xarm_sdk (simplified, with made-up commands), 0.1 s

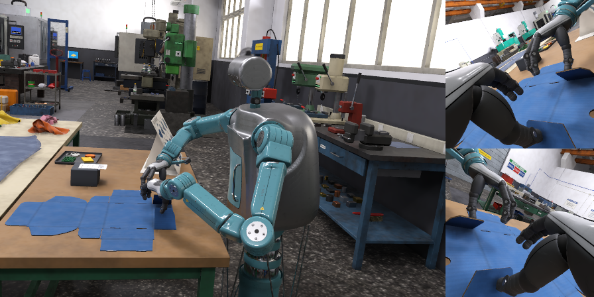R 434 -70 74, 8 51 -86, 64 64 43, 64, tips 16 8 125, 21 87 126, 4 88 125. L 434 71 75, 7 -50 -86, -63 64 -43, 63, tips 15 -9 125, 21 -87 125, 4 -87 125. Base. Camera 507 1492 577, -20 -96 -20, -98 18 9
right.set_servo_cartesian([433.5, -69.5, 74.0, 153.3, -15.8, 142.9])
right.set_gripper_position(567)
right.move_thumb(16.1, 8.2, 125.0)
right.move_index(21.1, 86.8, 125.6)
right.move_middle(4.1, 87.6, 125.4)
left.set_servo_cartesian([434.3, 70.5, 75.0, -153.4, -15.7, -143.1])
left.set_gripper_position(562)
left.move_thumb(15.3, -8.8, 124.8)
left.move_index(21.1, -87.4, 125.2)
left.move_middle(4.2, -87.1, 125.3)
base.move(0.0, 0.0, 0.0)

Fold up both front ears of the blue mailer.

right.set_servo_cartesian([433.1, -59.4, 60.4, 153.1, -15.7, 142.9])
right.set_gripper_position(601)
right.move_thumb(14.0, 4.8, 124.1)
right.move_middle(4.1, 87.9, 125.4)
left.set_servo_cartesian([434.5, 59.7, 60.8, -153.5, -15.7, -143.0])
left.set_gripper_position(598)
left.move_thumb(14.2, -5.2, 124.8)
left.move_index(21.1, -87.2, 124.8)
left.move_middle(4.1, -87.0, 125.3)
